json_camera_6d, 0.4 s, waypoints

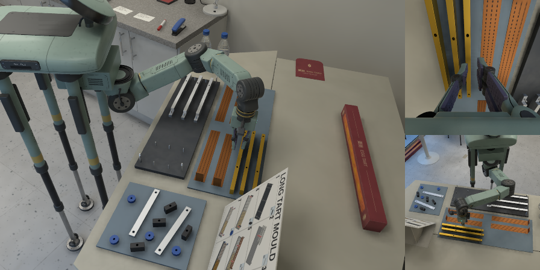R 134 31 1187, -6 71 70, -97 -21 13, 20. Base. Camera 933, 5 -72 -69
{"arm": {"position": [0.134, 0.031, 1.187], "rotation": [-0.245, 0.670, -0.700, -0.968, -0.214, 0.134], "gripper": 0.020}, "base": [0.000, 0.000, 0.000]}

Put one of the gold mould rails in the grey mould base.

{"arm": {"position": [0.140, 0.061, 1.190], "rotation": [-0.247, 0.665, -0.705, -0.968, -0.209, 0.141], "gripper": 0.020}, "base": [0.000, 0.000, 0.000]}
